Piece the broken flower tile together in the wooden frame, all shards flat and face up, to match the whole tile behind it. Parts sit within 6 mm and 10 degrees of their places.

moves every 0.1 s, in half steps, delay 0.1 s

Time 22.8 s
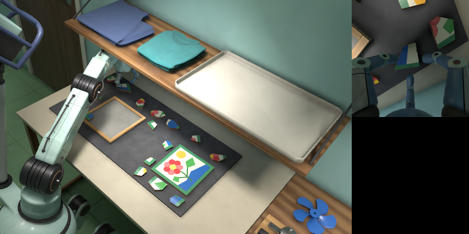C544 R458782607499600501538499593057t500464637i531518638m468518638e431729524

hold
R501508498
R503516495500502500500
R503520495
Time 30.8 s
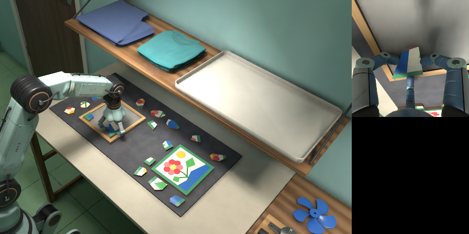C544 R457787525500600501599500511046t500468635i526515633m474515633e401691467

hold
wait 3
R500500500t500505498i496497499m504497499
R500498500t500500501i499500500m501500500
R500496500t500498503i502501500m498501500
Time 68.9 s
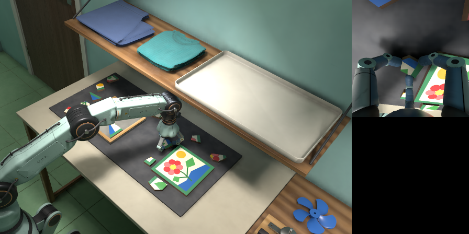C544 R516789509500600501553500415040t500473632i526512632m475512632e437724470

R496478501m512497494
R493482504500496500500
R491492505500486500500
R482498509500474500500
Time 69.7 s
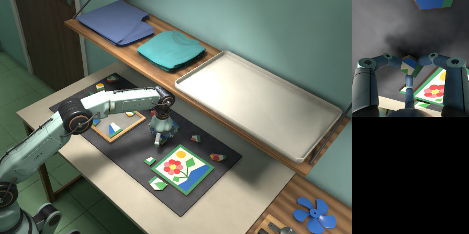C544 R507785513501600501577500437040t500473632i526512632m475512632e432717471

R440500529500432500500m513498494
R442494529500432500500
R442488529500432500500
R440486529501432502500m512498495
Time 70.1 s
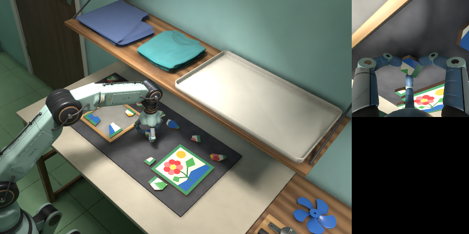C544 R495785520501600501599499484040t500473632i526512632m475512632e423708472

R440488529501432502500
R442492529500432500500
R442498529500432500500
R442500529500430500500
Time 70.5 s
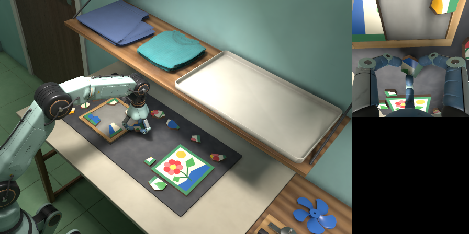C544 R481783526501600501594499535040t500473632i526512632m475512632e415702473

R440500531500430500500
R440500529499432502500
R442498529499432502500
R442500529500430500500
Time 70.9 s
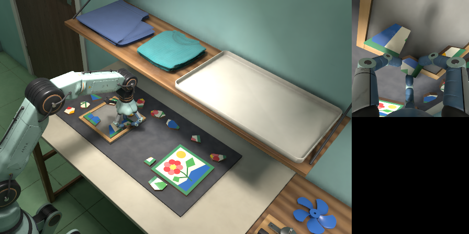C544 R468783533500600500563499578039t500473632i526512632m475512632e409698473

R442500529500430500500
R440500529501430502500
R440500531501430502500m512499495
R440498531500430500500
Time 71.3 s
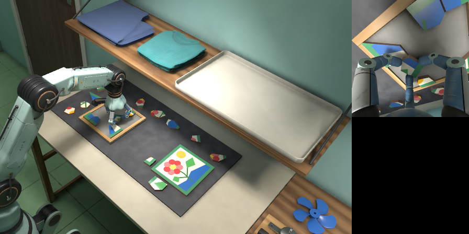C544 R455783539500600501515499599039t500473632i526512632m475512632e403696474

R440500529500430500500
R442500529501432502500
R443500528501434502500
R449500525500442500500
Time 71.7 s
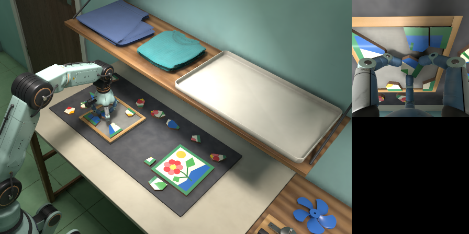C544 R442783546500600501462500593039t500473632i526512632m475512632e399694475

R460500519500454500500
R471500514501466502500
R480500510501478502500
R491500505500488500500
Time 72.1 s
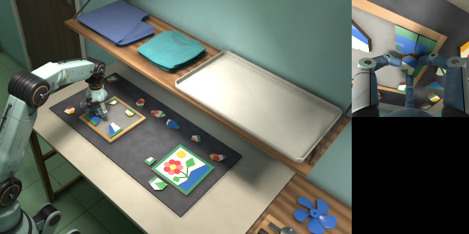C544 R434783550500600501435500576040t500473632i526512632m475512632e396694476

hold
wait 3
Ri487497494
hold
hold
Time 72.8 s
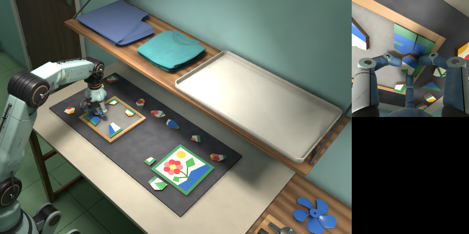C544 R433783550500600501433500574040t500473632i526512632m475512632e396694476

R501506502500502500500
R501512504
R501514504500502500500
R501510502
R498506499
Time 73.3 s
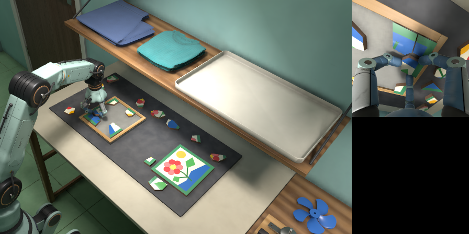C544 R434785551500600501434500575040t500473632i526512632m475512632e396694477

R495504497
R495502495
R495500497
R498498499
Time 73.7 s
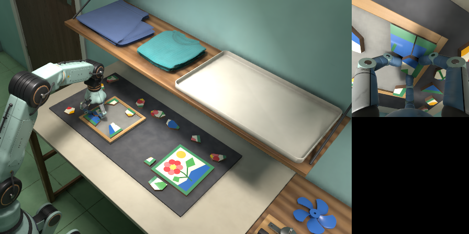C544 R433786550500600501434500575040t500473632i526512632m475512632e396694477

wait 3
Ri486497493
hold
hold
Rt500501500i493498497m507499498
Rt500499500i500499500m501500500
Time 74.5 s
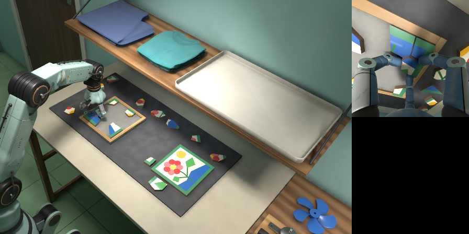C544 R433786550500600501434500575040t500473632i526512632m475512632e396694476

R500498500t500498500i502501500m498501500
Rt500496500i504502502m496502500
R500494500
R502488499t500497501i501502501m498502501
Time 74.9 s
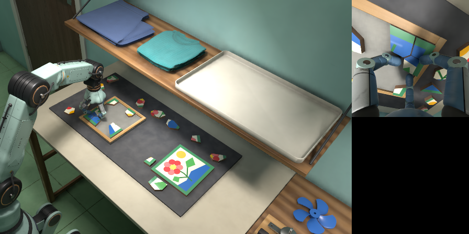C544 R433785550500600501434500575045t500470632i529513633m473513633e396694476

R504486499t500498501i500502500m499502501
R506486500i499502500m500502501
R513492501501496502500
R521498500501490502500
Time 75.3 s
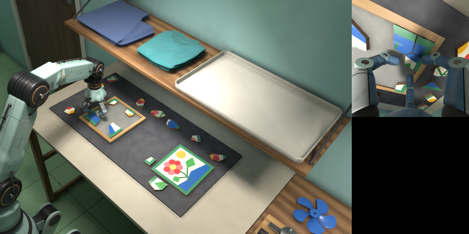C544 R434782550500600501433500575049t500468633i529515634m472515634e395693476

R535500501500484500500i500501500
R552500502500478500500
R569502502500472500500
R579502501500468500500
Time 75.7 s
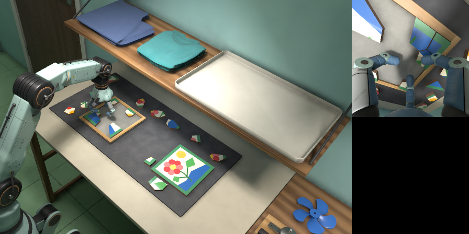C544 R443782550499600501424499565049t500468633i528516634m472516634e399696478

R585500501501466498500
R588500503501466498500
R590500502500464500500
R590502502500464500500
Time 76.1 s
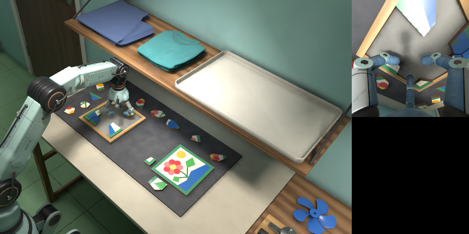C544 R461782550500600501410499543049t500468633i529516634m472516634e407703482

R588502503501466498500
R582500502501468498500
R567500502500472500500
R554502502500478500500
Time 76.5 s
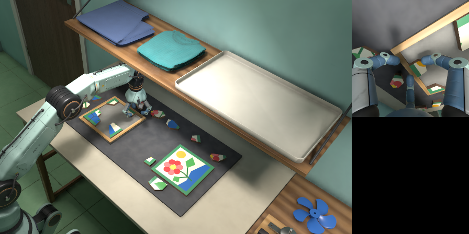C544 R480782551500600501402500519049t500468633i529516634m472516634e419717487

R535502501499486498500
R521500500501492498500
hold
hold
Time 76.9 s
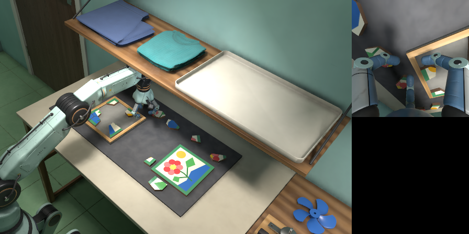C544 R487782551500600501400500509049t500468633i529516634m472516634e425726489

R500500500500500500500
R500500500
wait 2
B501497500
B502493500
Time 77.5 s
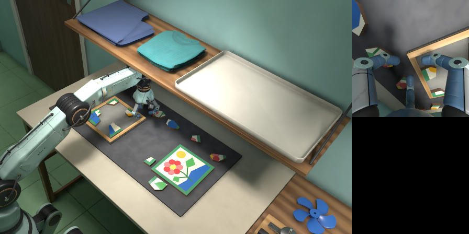C544 R487782551500600501400500509049t500468633i529516634m472516634e425727489

B504489500
B505485500
B506480500
B506477500
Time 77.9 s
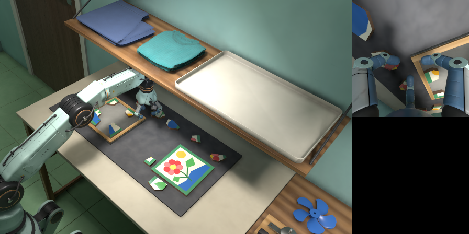C544 R491782549500600501400500509049t500468633i529516634m472516634e429727487

B507473501
B508470501
B509468500
B510466500
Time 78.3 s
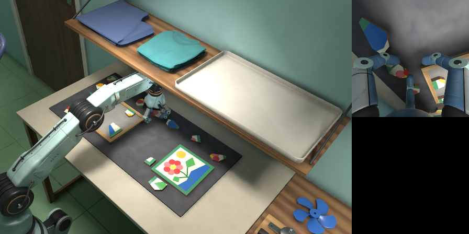C544 R502782544500600501400500509049t500468633i529516634m472516634e440727482

B511464501
B511463501
B511462500
B510462500
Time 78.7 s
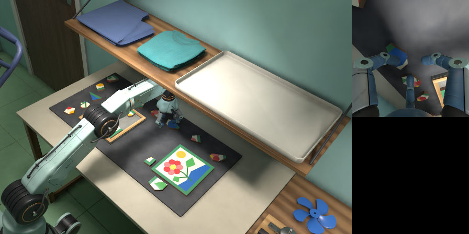C544 R516782537500600501400500508049t500468633i529516634m472516634e454727475

B510464500
B510465501
B509467501
B509469500
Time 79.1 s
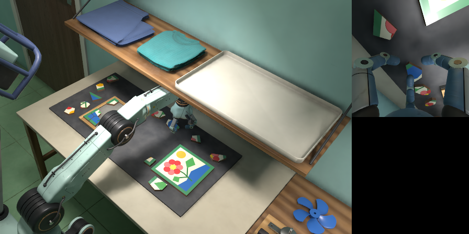C544 R531782530500600501400500508049t500468633i529516634m472516634e469727468

B508472500
B507475500
B506479500
B505483500
